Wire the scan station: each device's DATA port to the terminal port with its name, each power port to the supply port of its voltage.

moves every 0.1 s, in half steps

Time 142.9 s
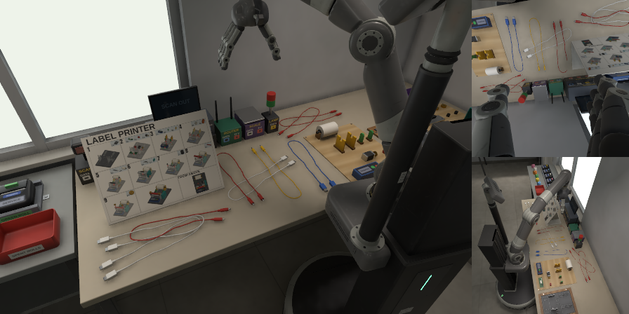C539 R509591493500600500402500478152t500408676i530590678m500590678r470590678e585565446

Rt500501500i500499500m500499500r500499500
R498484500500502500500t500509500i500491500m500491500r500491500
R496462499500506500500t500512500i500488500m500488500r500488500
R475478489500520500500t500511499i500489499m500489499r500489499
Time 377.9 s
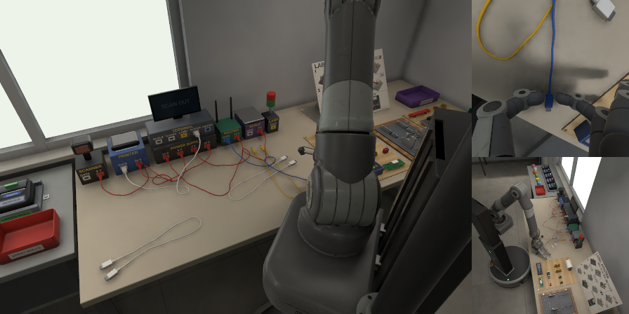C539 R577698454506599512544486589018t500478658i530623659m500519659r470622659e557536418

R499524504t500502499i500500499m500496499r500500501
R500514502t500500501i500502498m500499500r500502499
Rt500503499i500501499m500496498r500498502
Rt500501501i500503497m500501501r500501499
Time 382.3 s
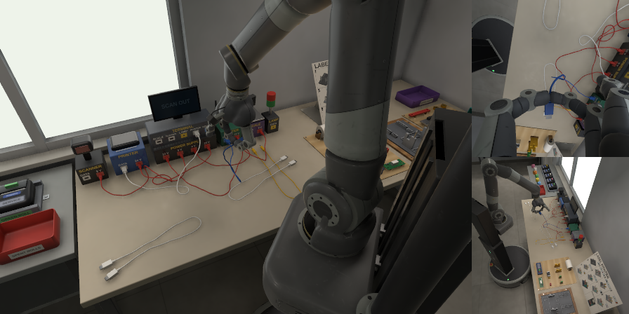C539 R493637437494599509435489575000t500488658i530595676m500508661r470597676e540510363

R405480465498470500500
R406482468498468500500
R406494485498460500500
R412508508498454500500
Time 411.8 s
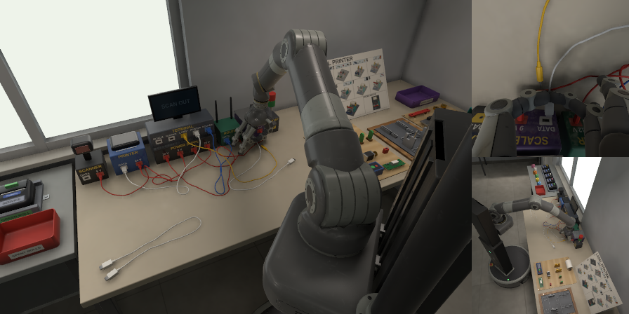C539 R518696519491600498413491451000t500487658i530595676m500507661r470594676e541569442

R504502491t500503498i500504498m500494497r500505498
R501500498i500506497r500507497
Ri500507496r500508497
Ri500506497r500506497
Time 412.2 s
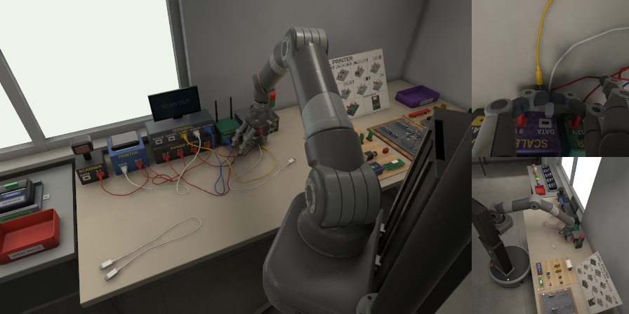C539 R518696518491600498413491451000t500487659i530600674m500507661r470600674e541568442

hold
R499498502500504500500t500504498
R499496504500508500500i500499500m500493496r500501499
R497494507500508500500m500494497
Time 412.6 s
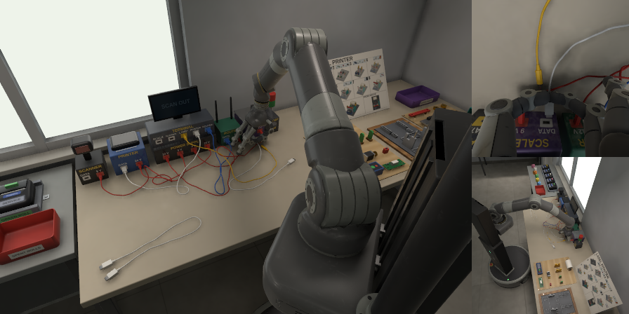C539 R518696518491600498412492453000t500487659i530603672m500507661r470602673e541568442

R496494511500510502500t500504497i500498501m500493496r500499500
R495492515500512502500t500505497i500497502m500492495r500497502
R494492520500514502500i500495503r500496503
R493494522t500506496i500495503m500491494r500494503
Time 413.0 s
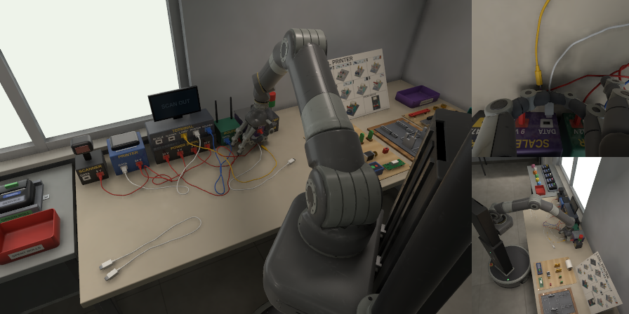C539 R518696518492600497412491454000t500487659i530600674m500507661r470602673e540569442

R491498525502516501500i500496502m500490494
R500502500500502500500i500497501r500495502
Rr500493503
hold
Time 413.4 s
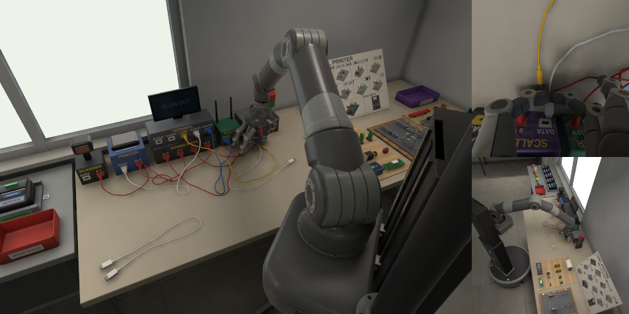C539 R518696518491600497413491451000t500487659i530595676m500507661r470597675e541569442

hold
R500500500500506500500
R500500500
R503500495t500504497m500494496
